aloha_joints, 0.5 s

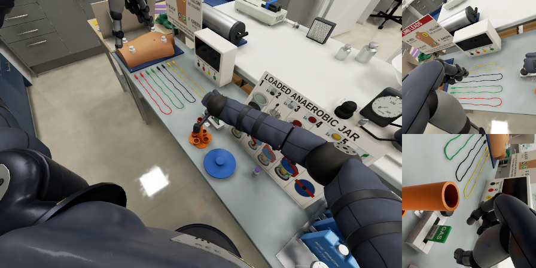R joints 67 -9 -91 64 24 -55 18, 603 180 104, 49 -27 -83, 48 88 0, 27, tips 15 18 124, 15 76 125, 6 44 74, -10 40 66, -21 39 60. L joints 91 77 -51 117 85 -97 37, 447 358 454, 0 0 -100, -100 0 0, 96, tips 15 12 123, 21 -106 124, 4 -106 125, -13 -107 122, -28 -104 102. Torso joints 731. Base. Camera 115 29 652, 52 24 -82, 42 -91 0
[1.589, 1.346, -0.887, 2.046, 1.485, -1.691, 0.649, 1.00, 0.015, 0.012, 0.123, 0.021, -0.106, 0.124, 0.004, -0.106, 0.125, -0.013, -0.107, 0.122, -0.028, -0.104, 0.102, 1.161, -0.153, -1.582, 1.109, 0.424, -0.963, 0.310, 0.28, 0.015, 0.018, 0.124, 0.015, 0.076, 0.125, 0.006, 0.044, 0.074, -0.010, 0.040, 0.066, -0.021, 0.039, 0.060, 0.731, 0.000, 0.000, 0.000]

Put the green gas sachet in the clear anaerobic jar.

[1.588, 1.347, -0.887, 2.046, 1.485, -1.690, 0.648, 1.00, 0.015, 0.012, 0.123, 0.021, -0.106, 0.124, 0.004, -0.106, 0.125, -0.013, -0.107, 0.122, -0.028, -0.104, 0.102, 1.104, -0.167, -1.603, 1.050, 0.354, -0.909, 0.345, 0.28, 0.015, 0.018, 0.125, 0.015, 0.075, 0.125, 0.006, 0.044, 0.074, -0.010, 0.040, 0.066, -0.021, 0.040, 0.059, 0.731, 0.000, 0.000, 0.000]
